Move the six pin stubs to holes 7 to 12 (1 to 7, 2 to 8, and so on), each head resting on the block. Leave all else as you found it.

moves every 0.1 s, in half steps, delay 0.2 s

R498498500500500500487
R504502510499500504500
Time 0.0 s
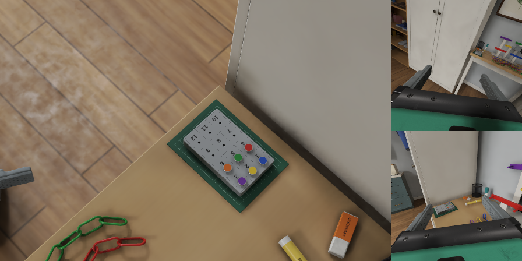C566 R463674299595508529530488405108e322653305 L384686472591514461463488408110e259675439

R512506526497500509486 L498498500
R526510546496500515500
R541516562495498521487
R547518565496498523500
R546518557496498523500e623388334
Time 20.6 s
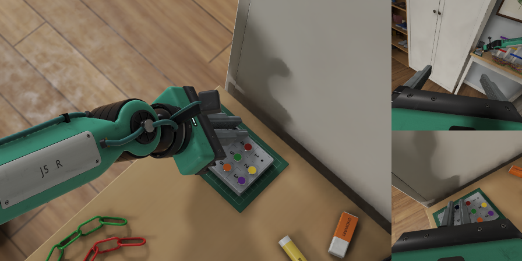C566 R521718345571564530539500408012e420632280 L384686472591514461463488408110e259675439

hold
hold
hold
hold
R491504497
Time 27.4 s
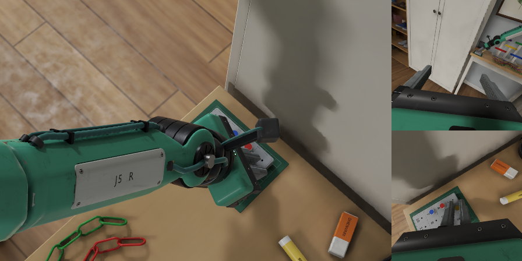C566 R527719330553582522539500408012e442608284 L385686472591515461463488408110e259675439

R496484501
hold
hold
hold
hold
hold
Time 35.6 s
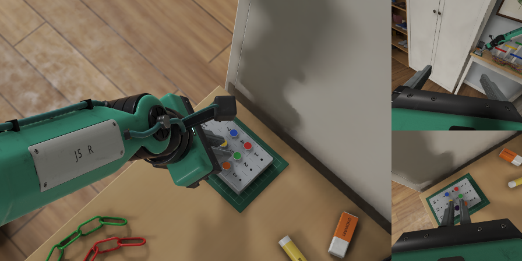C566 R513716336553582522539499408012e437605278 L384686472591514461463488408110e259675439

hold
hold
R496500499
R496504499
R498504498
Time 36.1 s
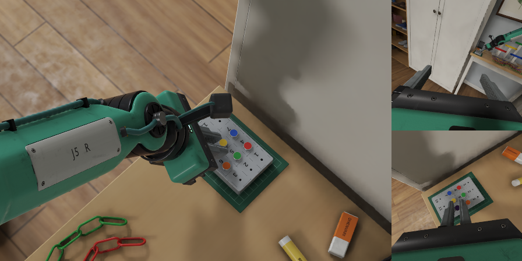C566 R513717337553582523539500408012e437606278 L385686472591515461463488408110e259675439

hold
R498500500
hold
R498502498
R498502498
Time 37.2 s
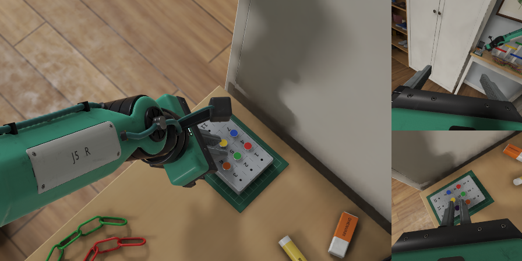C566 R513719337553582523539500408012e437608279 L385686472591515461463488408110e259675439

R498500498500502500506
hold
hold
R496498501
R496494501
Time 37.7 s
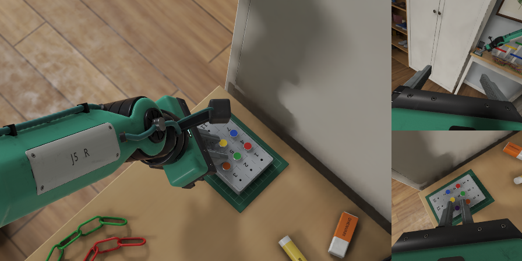C566 R513720337553582522538500408018e436609279 L385686472591515461463488408110e259675439

R498488500
R507482503
R519482505
R540488510
R555494513
R546500511
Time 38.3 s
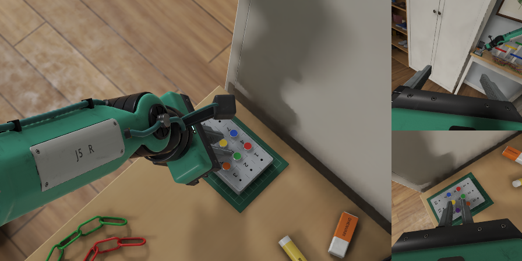C566 R516717337553582522538500408018e439607281 L384686472591514461463488408110e259675439

R527504506
R509504503
R500498500
hold
hold
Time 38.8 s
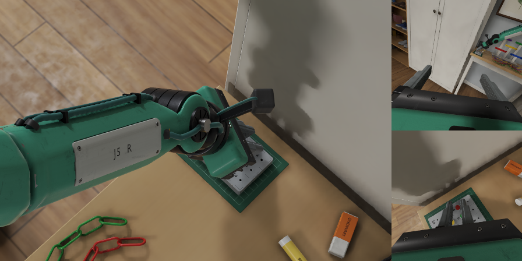C566 R525718339553582522539500408018e441610285 L385686472591515461463488408110e259675439

R498502500
R498506502
R498504500
R496502499
R496500501
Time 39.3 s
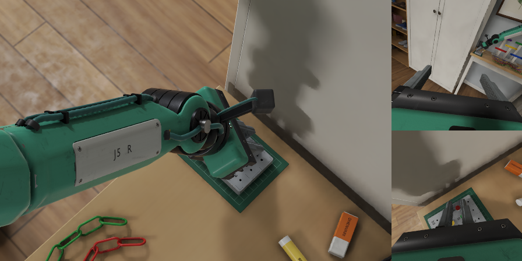C566 R526719340553582522539500408018e441611286 L385686472591515461463488408110e259675439

hold
hold
R496498501500500500492
hold
hold
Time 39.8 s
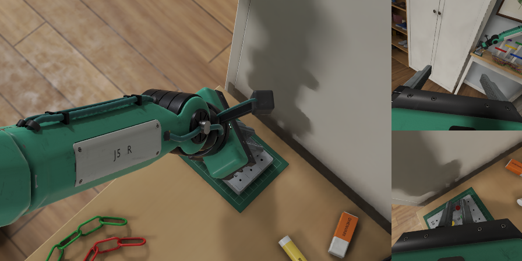C566 R525720340553582522538500408018e441612286 L385686472591515461463488408110e259675439

hold
R498496500500500500497
R498492500
R498488500
R496484501
R496482499
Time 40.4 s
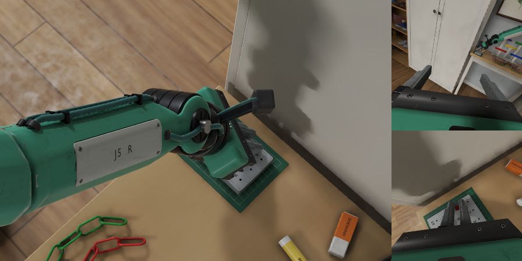C566 R526719340553582522538500408012e442611286 L385686472591515461463488408110e259675439

hold
R498494500
hold
hold
R489494508
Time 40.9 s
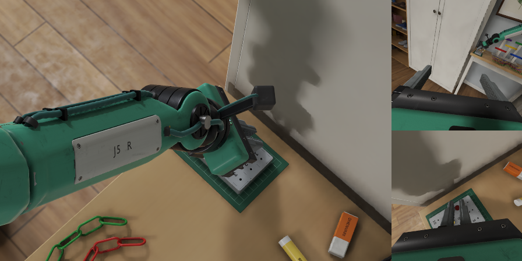C566 R525717340553582522538500408012e442609285 L385686472591515461463488408110e259675439

R479492518
R465492532
R453494546
R460500539
R475504522
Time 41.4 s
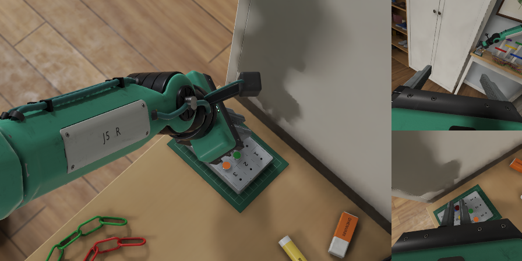C566 R519716347553582522538500408012e440610284 L385686472591514461463488408110e259675439

R487502510
hold
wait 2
R496498501
R496502501
hold
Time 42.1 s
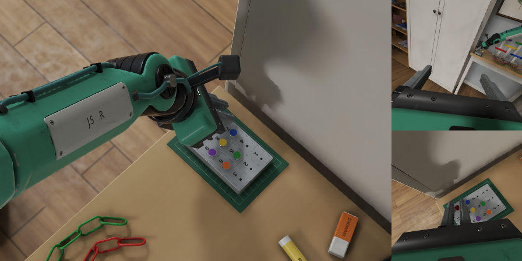C566 R516717350553582522538500408012e439612284 L385686472591515461463488408110e259675439

R498500500
R498500500
hold
R496500499
R498502500
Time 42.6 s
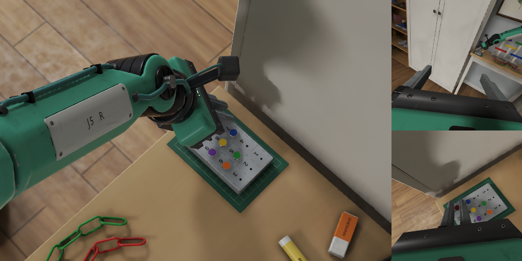C566 R515718350553582522538500408012e439613284 L385686472591515461463488408110e259675439

R498502500e494510501
hold
hold
hold
R498500500
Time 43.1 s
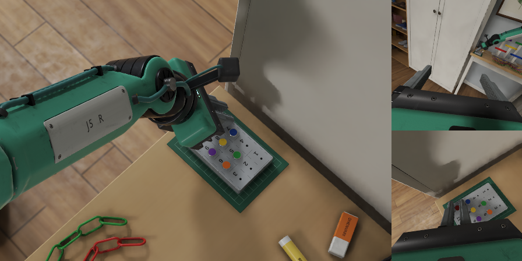C566 R515718350553582522539500408012e438614284 L385686472591515461463488408110e259675439

R498504500
R496504501
R496502501500500500506
hold
hold
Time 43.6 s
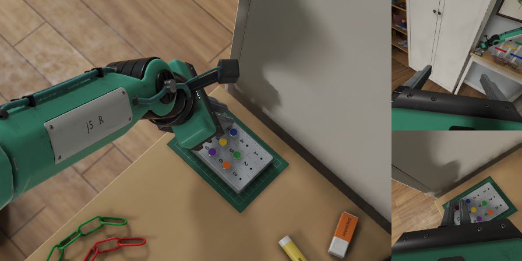C566 R515720350553582522538500408018e438615284 L385686472591515461463488408110e259675439

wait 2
R498492498
R500486498
R502482489
R506484477
R519490454
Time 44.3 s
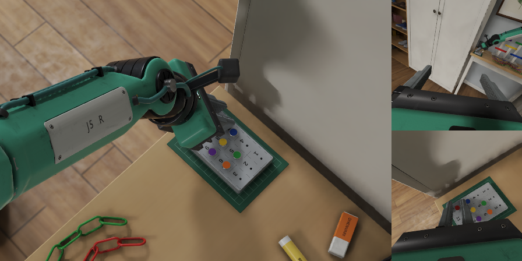C566 R516718350553582522538500408018e439613284 L385686472591515461463488408110e259675439

R526496437
R522500448
R511504468
R504502485
hold
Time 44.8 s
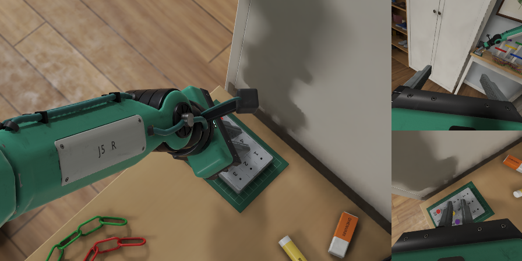C566 R521717337553582522538501408018e440607283 L385686472591515461463488408110e259675439

hold
hold
R496502501
R496508503
R496508503
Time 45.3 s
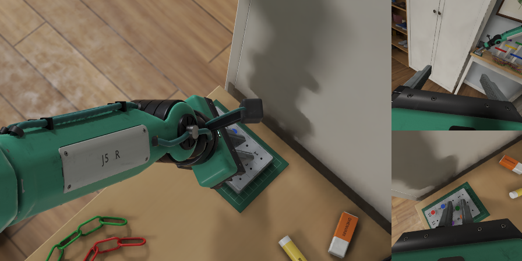C566 R522718336553582522538500408018e440608283 L385686472591515461463488408110e259675439

R496504501
hold
hold
R498500498500500500492
hold
R496498501
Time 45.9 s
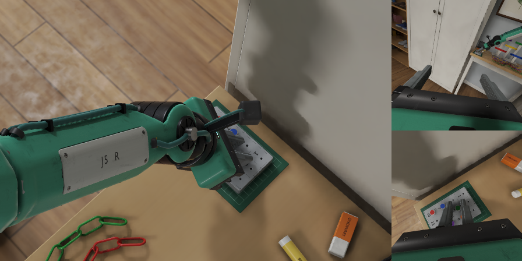C566 R522720336553582522538500408012e440609283 L384686472591514461463488408110e259675439

hold
R496498501500500500497
R496494501
R496488501
R498484500
R498482500
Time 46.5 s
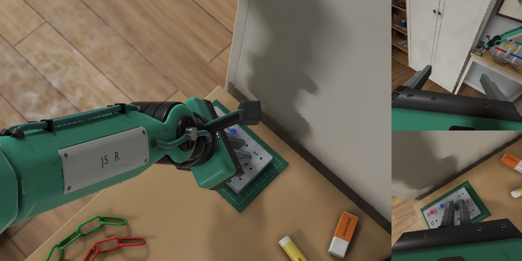C566 R521719336553582522538500408012e440608283 L385686472591515461463488408110e259675439

hold
hold
hold
hold
R489494508
R479490518
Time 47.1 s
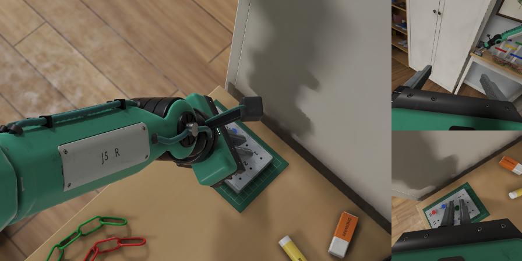C566 R522717336553582522538500408012e441607282 L385686472591515461463488408110e259675439

R463490532
R453494544
R458500537
R473504523
R488502512e492516499
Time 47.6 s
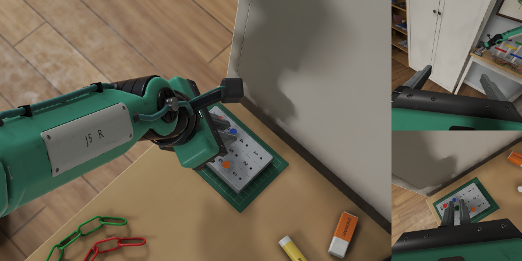C566 R513716344553582522539500408012e438608281 L384686472591514461463488408110e259675439

hold
hold
hold
R498500500
R498502500
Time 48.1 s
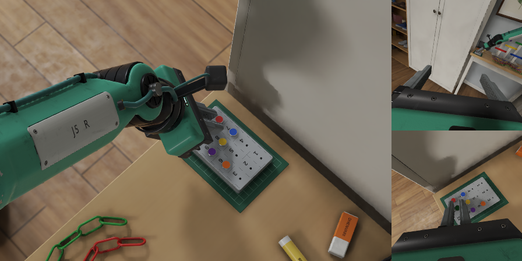C566 R512717346553582522538500408012e437610281 L385686472591515461463488408110e259675439

R496502501
R496502499
hold
R498500500
R498502500
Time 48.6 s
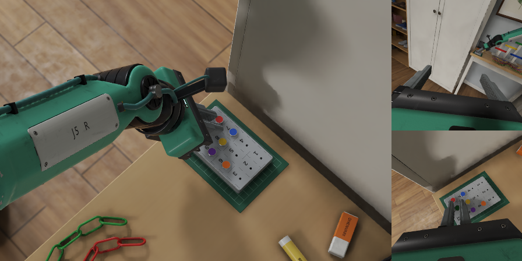C566 R512718346553582522539500408012e437611281 L385686472591515461463488408110e259675439

hold
hold
R498498500
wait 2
R498500500
R498502500
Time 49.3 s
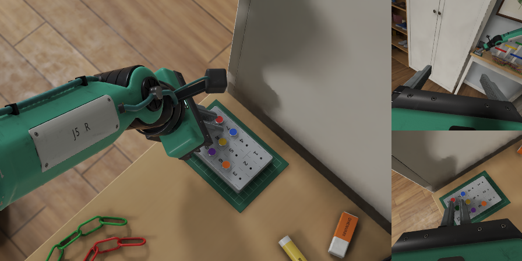C566 R512719346553582522538500408012e437612281 L385686472591515461463488408110e259675439

R498504500
R498502498500500498506
hold
hold
hold
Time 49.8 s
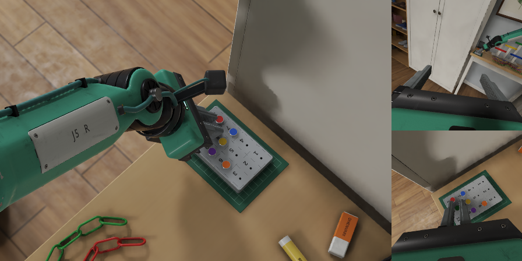C566 R512720346553582522539500408018e436613281 L384686472591514461463488408110e259675439

R498498500
R498494500
R498488498
R502482489
R508482476
R517488455
R524496437
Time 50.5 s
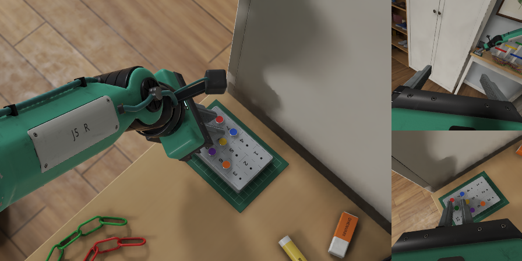C566 R513717344553582522539500408018e437609280 L385686472591514461463488408110e259675439

R520502448
R511506468
R504504485
hold
hold
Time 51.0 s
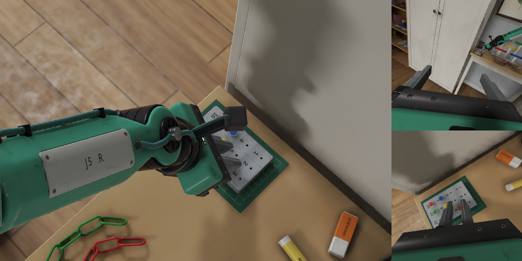C566 R518718332553582522539500408018e439605280 L385686472591515461463488408110e259675439

R496502501
R496506499
R498506498
R498504500
hold
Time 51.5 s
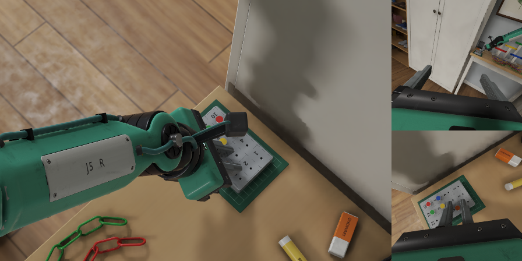C566 R518719332553582522538500408018e438607280 L385686472591515461463488408110e259675439

hold
hold
R496500501500498500492
hold
hold
hold
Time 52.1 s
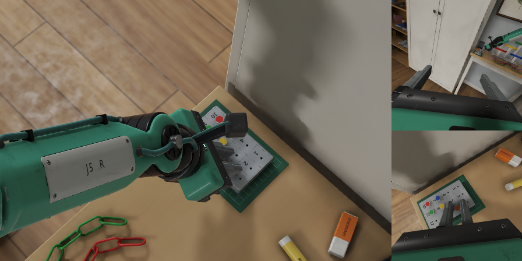C566 R518720332553582523539500408012e438607280 L384686472591514461463488408110e259675439

R498496500
R498492500500500500497
R498486500
R496482501
R496484501
hold
